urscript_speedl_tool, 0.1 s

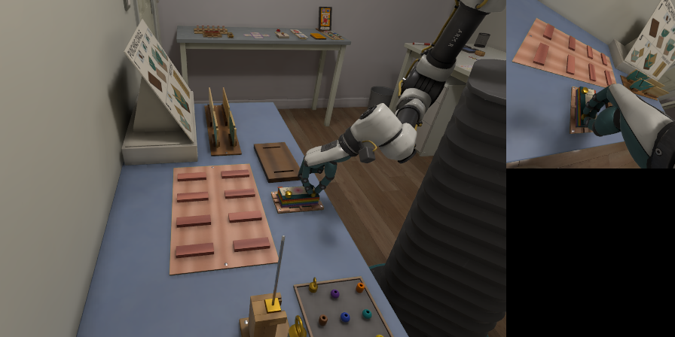R 183 491 634, -1 100 -1, -96 0 27, 2, tips 14 39 124, 24 56 125, 6 57 124, -10 42 60, -22 40 54. Base. Camera 1310, 3 57 82, 100 -5 0

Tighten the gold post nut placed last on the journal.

speedl(in_tool([0.000, 0.000, 0.000, -0.03, -0.02, 1.94]), a=5)
rq_move(255)
set_thumb([0.000, 0.000, 0.000])
set_index([0.000, 0.000, 0.000])
set_middle([0.000, 0.000, 0.000])
set_ring([0.000, 0.000, 0.000])
set_little([0.000, 0.000, 0.000])
set_base([0.000, 0.000, 0.00])
